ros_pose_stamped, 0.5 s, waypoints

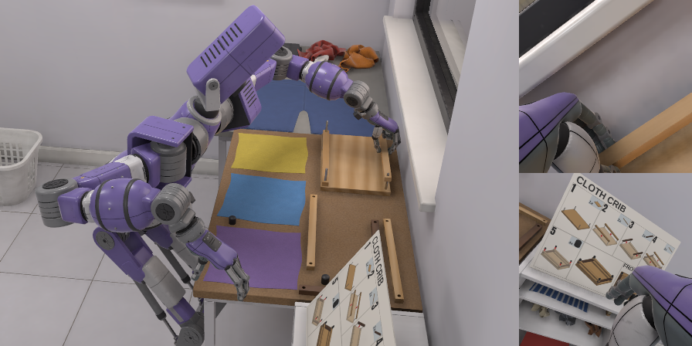R 336 -466 203, 0 0 -100, 100 0 0, 96, tips 15 -12 123, 21 106 124, 4 106 125, -13 107 122. L 544 500 73, 6 0 -100, -97 -24 -6, 20, tips 15 -28 125, 23 -63 126, 6 -63 125, -10 -40 65. Base. Camera 766 -1519 1209, -26 80 -53, 94 33 3
right_pose: {position: {x: 0.3363, y: -0.4659, z: 0.2028}, orientation: {x: 0.707, y: 0.708, z: -0.001, w: 0.001}}
right_gripper: {position: 0.0960}
right_thumb: {thumb_x: 0.0150, thumb_y: -0.0120, thumb_z: 0.1231}
right_index: {index_x: 0.0211, index_y: 0.1057, index_z: 0.1242}
right_middle: {middle_x: 0.0040, middle_y: 0.1063, middle_z: 0.1253}
right_ring: {ring_x: -0.0125, ring_y: 0.1067, ring_z: 0.1216}
left_pose: {position: {x: 0.5442, y: 0.4998, z: 0.0732}, orientation: {x: -0.788, y: 0.615, z: -0.023, w: 0.019}}
left_gripper: {position: 0.0201}
left_thumb: {thumb_x: 0.0152, thumb_y: -0.0283, thumb_z: 0.1247}
left_index: {index_x: 0.0233, index_y: -0.0633, index_z: 0.1259}
left_middle: {middle_x: 0.0062, middle_y: -0.0635, middle_z: 0.1254}
left_ring: {ring_x: -0.0101, ring_y: -0.0402, ring_z: 0.0646}
base: {forward: 0.0000, left: 0.0000, turn_left: 0.000}

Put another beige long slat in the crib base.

right_pose: {position: {x: 0.3361, y: -0.4659, z: 0.2026}, orientation: {x: 0.707, y: 0.708, z: -0.001, w: 0.001}}
left_pose: {position: {x: 0.5443, y: 0.4995, z: 0.0490}, orientation: {x: -0.788, y: 0.615, z: -0.022, w: 0.022}}
left_gripper: {position: 0.0164}
left_thumb: {thumb_x: 0.0158, thumb_y: -0.0305, thumb_z: 0.1238}
left_index: {index_x: 0.0239, index_y: -0.0617, index_z: 0.1253}
left_middle: {middle_x: 0.0060, middle_y: -0.0617, middle_z: 0.1245}
left_ring: {ring_x: -0.0101, ring_y: -0.0400, ring_z: 0.0639}
